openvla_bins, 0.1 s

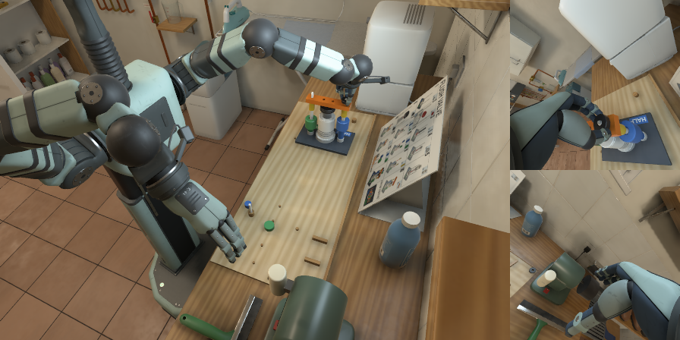R -64 105 539, 9 66 75, 82 38 -43, 81, tips 13 -10 103, 18 89 104, 3 90 105, -11 90 102. L 301 -234 1068, 9 66 75, 10 74 -66, 21, tips 14 -23 104, 19 -57 105, 5 -56 105, -8 -34 51. Base. Camera 883, -9 -66 -75

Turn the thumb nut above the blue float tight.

128 128 128 128 128 128 255 128 128 128 128 128 128 128 128 128 128 128 128 128 128 128 132 154 156 20 128 128 128 128 128 128 128 128 128 128 128 127 128 128 128
